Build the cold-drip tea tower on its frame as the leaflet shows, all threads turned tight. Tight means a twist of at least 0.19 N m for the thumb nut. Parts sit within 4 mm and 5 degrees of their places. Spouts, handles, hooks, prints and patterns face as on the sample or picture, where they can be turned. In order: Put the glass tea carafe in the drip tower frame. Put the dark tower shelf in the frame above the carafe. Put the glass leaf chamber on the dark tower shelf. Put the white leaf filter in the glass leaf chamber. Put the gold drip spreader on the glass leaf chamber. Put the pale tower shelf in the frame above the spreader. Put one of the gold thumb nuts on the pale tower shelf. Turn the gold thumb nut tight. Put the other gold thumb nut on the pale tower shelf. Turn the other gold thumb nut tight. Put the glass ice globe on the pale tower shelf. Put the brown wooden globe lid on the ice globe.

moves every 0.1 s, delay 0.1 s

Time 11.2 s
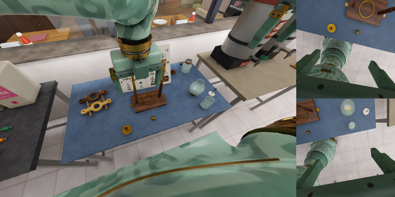C555 R591542327501600499595500532110e618489259 L494565301500600499595500532110e424505279

hold
B502497502
B506491506
B513482512
R501501502 B519474518
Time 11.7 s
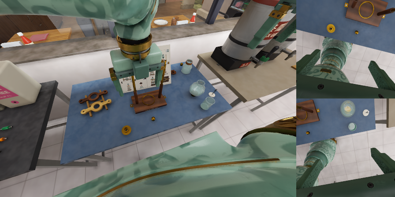C555 R591542327501600500595499532110e618489260 L494565301500600500595500532110e425505280

B523467523
B526464526
L500499499 B527463526
B526465525
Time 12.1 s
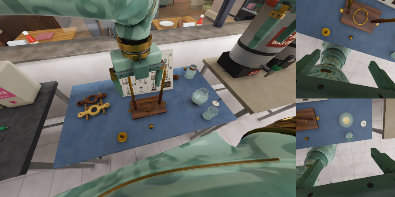C555 R591542327501600499595500532110e616489256 L494566301500600499595500532110e423505278

B523468522
B518474518
R500499498 B512482512
B506492506
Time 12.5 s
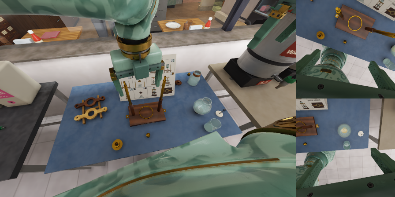C555 R591543327501600499595500532110e617489257 L494566301500600499595500532110e424504278

hold
hold
hold
hold
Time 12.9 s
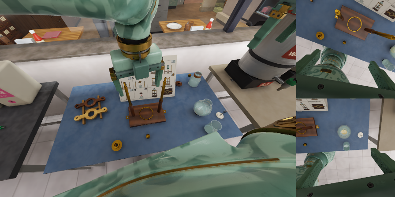C555 R591542327501600499595499532110e618489259 L494565301500600499595500532110e425505279

R504506506501500500480 L493504500500500500485
R507513511502501501500 L482508498
R510522520504501501500 L470513498
R512530528506501502500 L462517498
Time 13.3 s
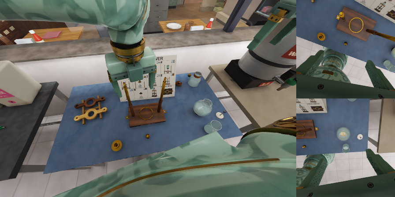C555 R594548332500600502595500531090e620493262 L487569300500600500595500532095e418507278

R511536534507502502500 L456521498
R508538537508503502500 L453522497
R505538538509503502500 L452522497e459523484
R503539537510502503500 L452522497
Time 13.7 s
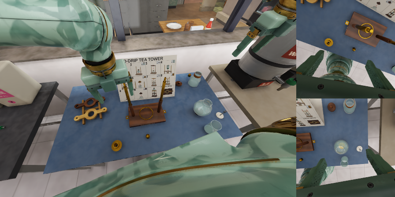C555 R597561344497599511596500529090e625503269 L470577300501600500595499532095e405512274

R501539537511502503500 L453523497
R500539538511503503500e507544519 L453522496
R499540538511503503500e505550518 L453522496
R499541537512503502500e503565516 L452522497
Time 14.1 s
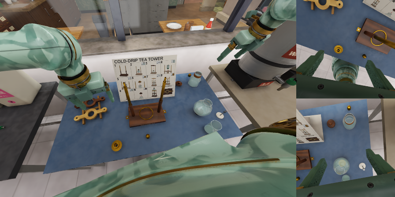C555 R598581362492596527597501525090e629526279 L448587299501600500595499532095e385524262

R498541536512503502500e497577513 L452523497
R496541536511503502500 L453522497
R499543533510503502500 L452521497
R498543532511503502500 L453522497
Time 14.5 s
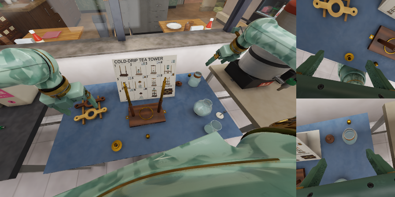C555 R597596374491591540598500522090e627549284 L430596298501600500595499532095e376531251

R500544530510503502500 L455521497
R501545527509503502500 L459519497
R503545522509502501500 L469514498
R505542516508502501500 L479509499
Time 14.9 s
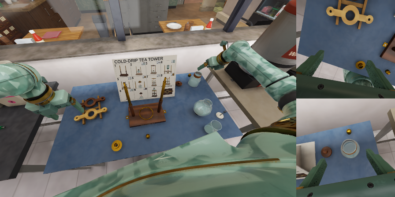C555 R598618387490585552598501518090e618570287 L411605297501600500595499532095e369538237

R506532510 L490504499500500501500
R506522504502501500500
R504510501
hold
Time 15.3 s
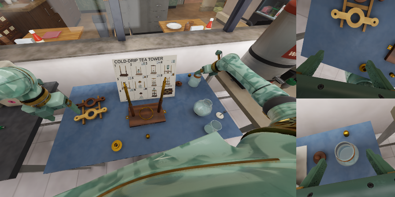C555 R600628389490582556599500517090e614576288 L408606297500600500595500532095e369539236

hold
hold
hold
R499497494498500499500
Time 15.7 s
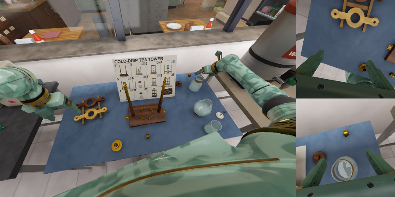C555 R600628389490582556599500517090e614576287 L408606297500600500595500532095e369539236

R498494488495500499500
R497494481492500498500
R496496478490500498500
R496501480491500499500
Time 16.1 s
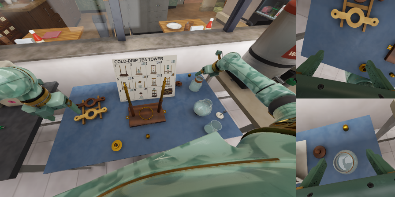C555 R598626383492588548599499517090e617572286 L408606297500600500595500532095e369539236

R496505485493500499500
R498504492
R499501497
R500500499
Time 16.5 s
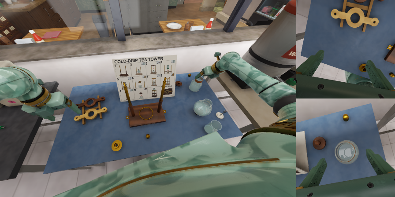C555 R597627379493590542599500517090e618571286 L408606297500600499595500532095e369539236

hold
R500500501
R499506503
R498513505
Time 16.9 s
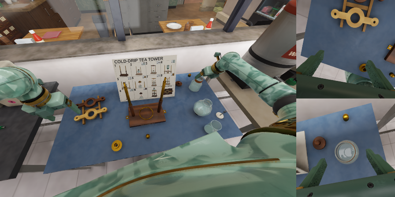C555 R597629379493590542599500517090e617572286 L408606297500600500595500532095e369539236

R497518507
R498519509500500501500
R499517508
R499512505500500500500
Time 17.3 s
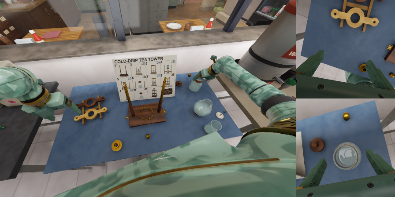C555 R596636382492591542599501517090e612577289 L408606297500600500595500532095e369539236

R499506503
R500502501
hold
hold
R500500500500500500460
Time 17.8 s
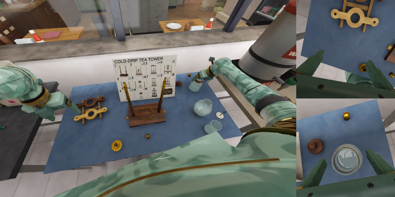C555 R596638383492591542599500517090e611578290 L408606297500600500595500532095e369539236

R500500500500500500460
R500500500500500500460
R500500499500500500490
R500500499500500500490
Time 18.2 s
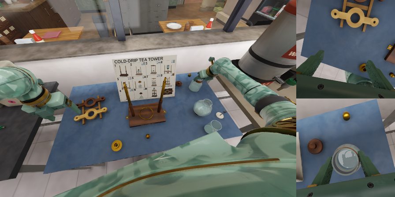C555 R596638383492591542599500517056e611578290 L408606297500600500595500532095e369539236

R500500500500500500490
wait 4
R501492499
R500484499
R496475496
R490470491
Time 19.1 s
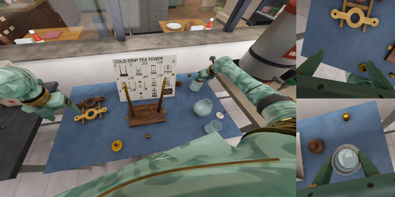C555 R596636383493591541599500517056e612577290 L408606297500600499595500532095e369539236

R482470481
R475475470
R470484462e518485482
R467492459
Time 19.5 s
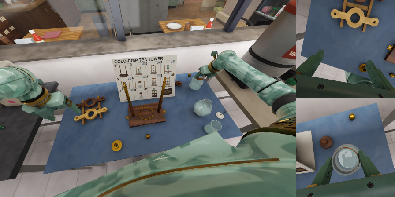C555 R588623374493590542599500517056e620569284 L408606297500600499595500532095e369539236

R466499457500500500500
R466503457
R465505457
R464505457
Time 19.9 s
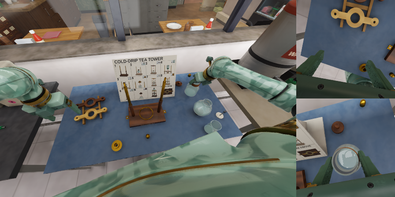C555 R574623357493590542599500516056e624566279 L408607297500600499595500532095e369539236

R464506458
R464507460e492522494
R463507460e488529494
R462506461
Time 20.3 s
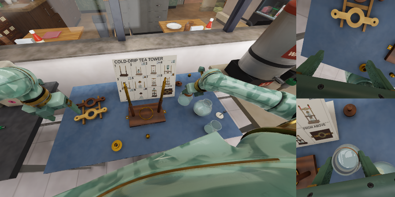C555 R560626341493590542599500516056e623571277 L408607297500600499595500532095e369539237

R462505462500499500500
R461505463
R459504464
R458503465
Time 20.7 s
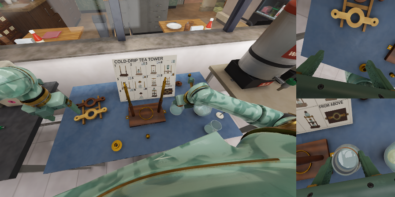C555 R542628323493590542599500517056e611589274 L408606297500600500595500532095e369539236

R456502468
R455501470
R453500474
R452499478
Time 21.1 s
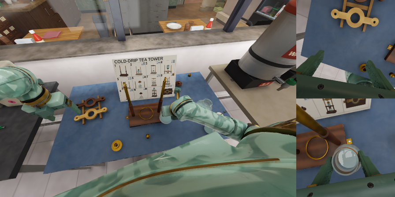C555 R526629311493590542599500517056e596603272 L408606297500600499595500532095e369539236

R451498488
R454498497500499501500
R466499504
R479499507
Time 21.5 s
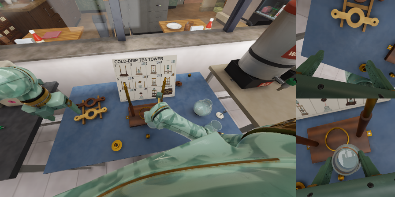C555 R504629306492591542599501517056e568613268 L408606297500600500595500532095e369539236

R491500506
R497500502
hold
hold
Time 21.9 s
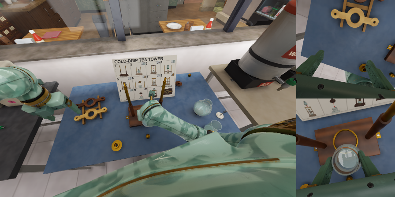C555 R500629308492591542598501517056e565613269 L408606297500600500595500532095e369539236

R499499508
R498499517e499496515
R496499524e499493521
R495499526e498493522
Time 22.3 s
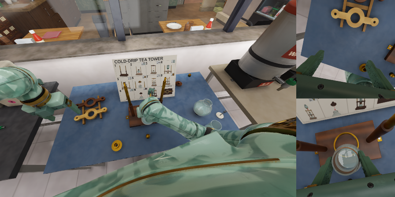C555 R499629313492591542598501517056e565613272 L408606297500600500595500532095e369539236

R496499523e498493519
R497500518
R498500512 L500499500
R499500507
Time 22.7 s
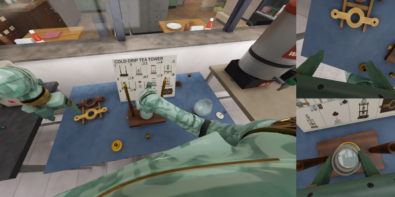C555 R497630323492591542598501517056e564609281 L408606297500600500595500532095e369539236

R500501503
R500503501
R500504500
R500504500
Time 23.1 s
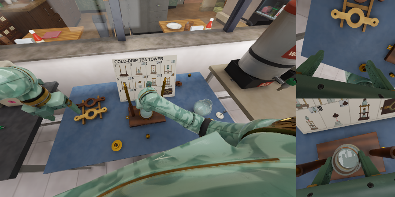C555 R497631324492590542598501517056e565609282 L408606297500600500595500532095e369539236

R500505499
R501506499
hold
hold
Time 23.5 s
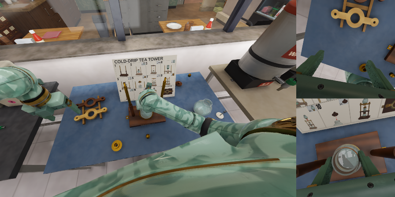C555 R497633324491590542598501517056e566609282 L408606297500600500595500532095e369539237

hold
R500499500500500500500
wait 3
R500500499500500500519
hold
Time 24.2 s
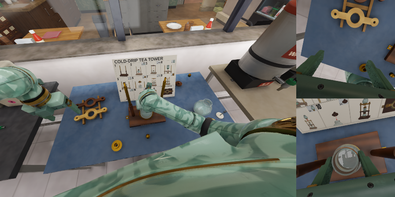C555 R497633324491590542598501517056e566609282 L408606297500600500595500532095e369539236

R500501499
hold
hold
hold
R500497500
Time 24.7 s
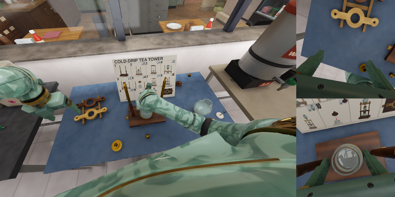C555 R497633324491590542598501517075e566609282 L408606297500600500595500532095e369539236

R500493500
R500488500
R501485499
R501484495
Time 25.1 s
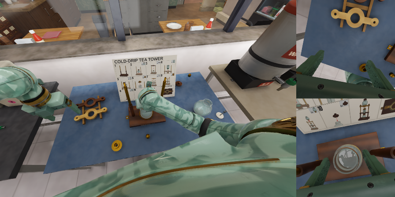C555 R497630324491590542598501517075e565609281 L408606297500600500595500532095e369539236

R502483487500500499500
R505486477499499499500
R511497468496496499500e499509472
R519509465493494498500e515507473
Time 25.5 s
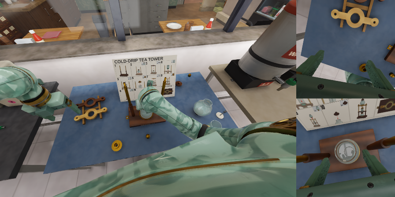C555 R499624315491592539598501520075e561613272 L408606297500600500595500532095e369539237

R530520469490492496500e532502480
R539524477488490495500
R545522486487489495500
R548516494487488495500e553483508
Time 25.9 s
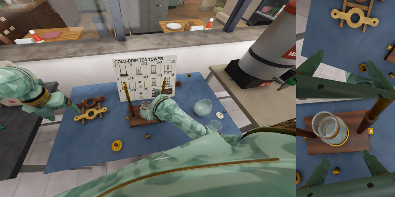C555 R512632305492596525595500531075e572613267 L408606297500600500595500532095e369539237

R550507502488488494500e555473522
R549498508488489494513e552466530
R544488512489491494500e545460536
R535482513492493495500
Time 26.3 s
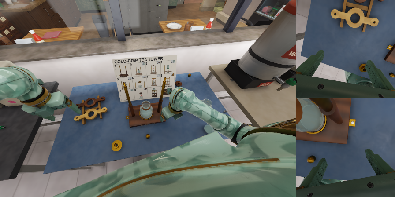C555 R534632307497600506588500548088e598599277 L408606297500600500595500532095e369539236

R524481511495496496500
R513486507497498498500
R505493503498499499500
hold
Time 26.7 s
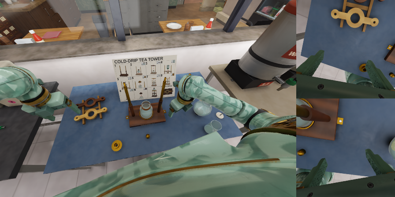C555 R540627310500600501585499552088e604591283 L408606297500600500595500532095e369539236

R500500500
hold
B500500497
B499501487
B499502471
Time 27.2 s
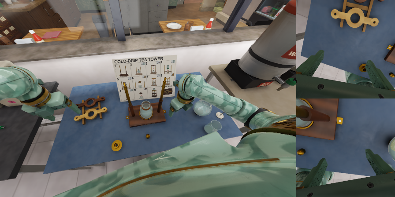C555 R540627310501600500585499552088e605590283 L408606297500600500595500532095e369539237

B498504455
B498505443
B497505434
B497505431
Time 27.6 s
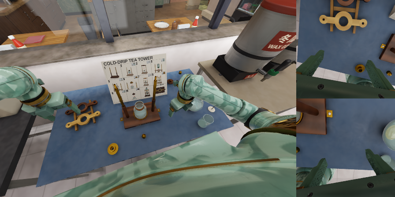C555 R540627311501600500585499552088e606590281 L408606297500600500595500532095e369539240

B497505433
B497505439
B498504450
B499503465
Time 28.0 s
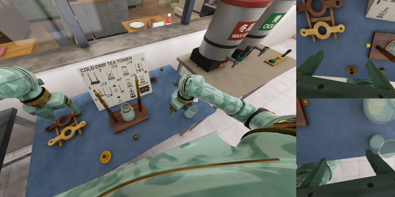C555 R540627310500600500585500552088e604590284 L408606297500600499595500532095e369539236

B499501483
hold
hold
hold
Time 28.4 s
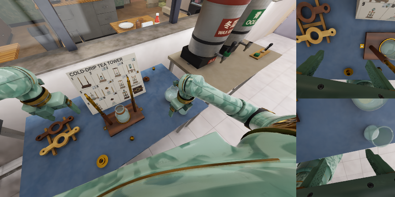C555 R540627311500600500585500552088e604590284 L408606297500600499595500532095e369539237

hold
hold
hold
L493504500500501500500
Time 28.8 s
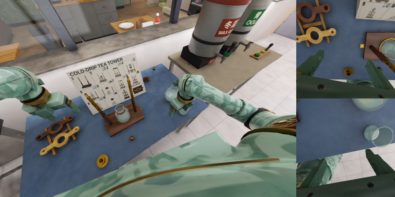C555 R540627310501600500585500552088e604590284 L408606297500600500595500532095e369539237

L484510500500502500500
L473518500500503500500
L464523501500504500500
L458527501500506500500
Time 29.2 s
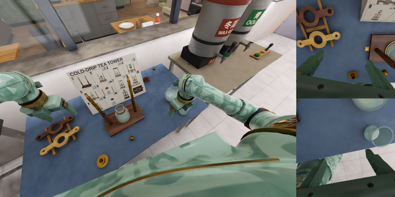C555 R540627311500600500585500552088e604590284 L398613297501600499596500528095e368542233

L456528501500507501500
L455529500501507501500
L456528501501508500500
L455528501501508500500
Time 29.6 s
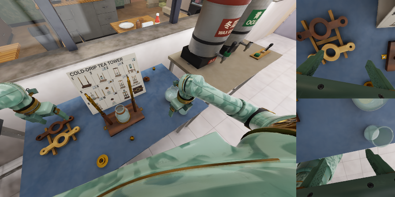C555 R540627310500600500585500552088e604590284 L381624298500600500598500519095e367547230

L456529501500507501500
L458528501500506501500
L462525501501505500500
L471518501501504500500
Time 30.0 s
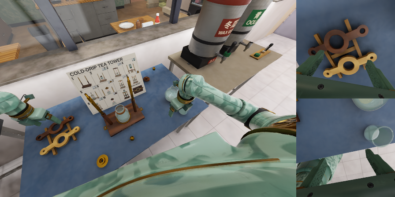C555 R540627310500600500585499552088e604590284 L361638298501600500600499508095e369554232

L480512501
L490506501500501501500
hold
hold
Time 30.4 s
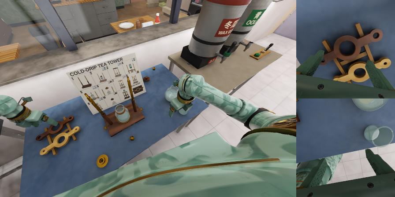C555 R540627310501600500585499552088e604590284 L356641299501600500600499506095e370556234

hold
hold
L502500503
L504502505501501501500
L503506504
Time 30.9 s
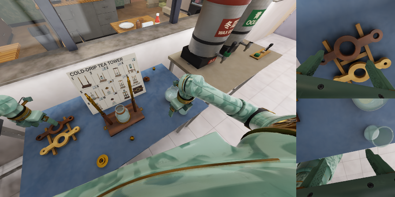C555 R540627311501600500585499552088e604590284 L356641300500600500600500506095e371556235

L502510501
L500513500
L500516500
L500521500
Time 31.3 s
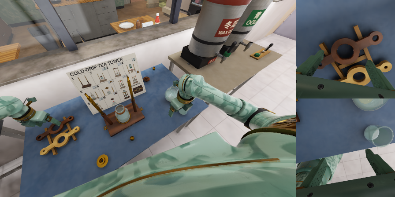C555 R540627311501600500585499552088e604590284 L357646300499600500600501505095e372559236

L500524500
L500521499
L500514500500500500500
L500507500
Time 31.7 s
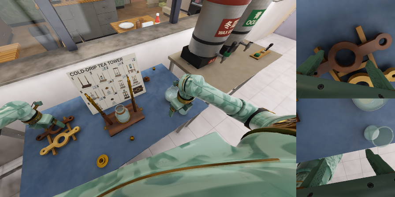C555 R540627310501600500585499552088e604590284 L357655300500600500600500505095e375564239

L500503500
L500501499
Le499497502
L500499499500500500460
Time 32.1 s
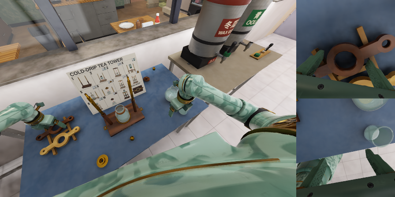C555 R540627311501600500585499552088e604590284 L357657300500600500600500505095e375564240

L500499500500500500460
L500500500500500500460
L500500500500500500490
L500500500500500500490
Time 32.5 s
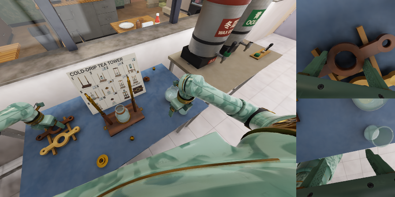C555 R540626310501600500585499552088e604590284 L357657300500600500600500505079e375564240

L500500500500500500490
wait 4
L500493500
L501485500
L504475500
L509468501500501500500
L515460502
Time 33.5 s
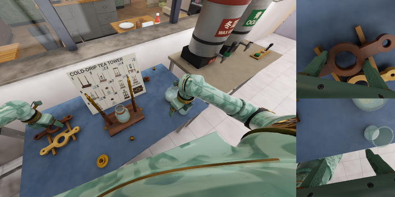C555 R540626310501600500585499552088e605590284 L358651300499600500600501505079e373561238

L521455503500501499500
L526453504500502499500
L528454505500502500500
L530455505499502500500
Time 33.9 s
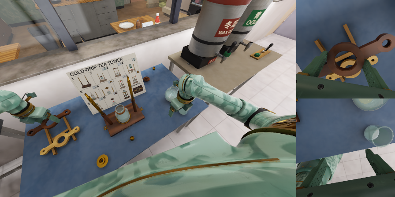C555 R540626310501600500585499552088e604590284 L367631302499600501600501503079e369550232

L531456506499502499500e498479502
L532456507500503499500
L533457507
L535458507499502500500
